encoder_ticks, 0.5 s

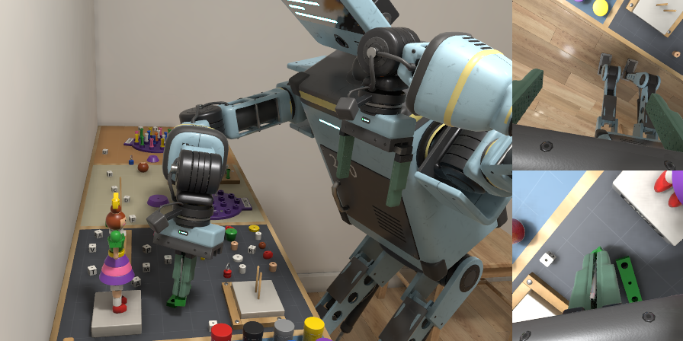R joints 110 -2 -82 68 71 -84 32, 569 94 57, 17 13 -98, 61 -79 0, 2. L joints 156 60 -88 132 126 -102 76, 321 244 280, 0 0 -100, 0 -100 0, 110. Torso joints 366. Base. Camera 876 809 576, -49 -80 -35, -86 50 8
3303,2023,1116,2826,2860,1094,2409,2,3821,2736,1046,3553,3481,891,2913,110,366,0,0,2048

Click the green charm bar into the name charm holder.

3326,2238,1138,3101,2896,1027,2565,0,3820,2736,1046,3554,3480,892,2913,110,366,0,0,2048
